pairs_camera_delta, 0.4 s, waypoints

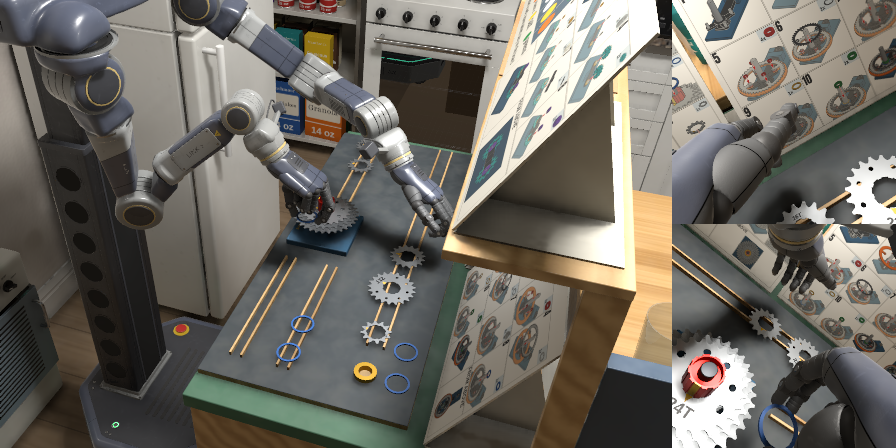R -55 -21 1322, -2 80 60, 95 19 -23, 35, tips 15 21 124, 23 71 126, 6 72 125, -10 42 57, -22 41 52. L 154 20 1325, -10 93 35, -91 -22 34, 0, tips 64 -96 79, 23 -81 105, 5 -84 111, -13 -79 106, -32 -68 91. Base. Camera 899, 3 -80 -61

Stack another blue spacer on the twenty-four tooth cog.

R: position x=+34 y=-41 z=+54 rotation rx=+0.0 ry=+0.0 rz=-0.1 grip=-15 thumb thumb_x=+1 thumb_y=+13 thumb_z=-2 index index_x=-1 index_y=-6 index_z=-1 middle middle_x=+0 middle_y=-7 middle_z=-2 ring ring_x=-1 ring_y=+1 ring_z=-1 little little_x=+0 little_y=+1 little_z=-1 | L: position x=+0 y=+0 z=+0 index index_x=+0 index_y=+0 index_z=+0 middle middle_x=+0 middle_y=+0 middle_z=+0 ring ring_x=+0 ring_y=+0 ring_z=+0 little little_x=+0 little_y=+0 little_z=+0 | base forward=+0 left=+0 turn_left=+0.0
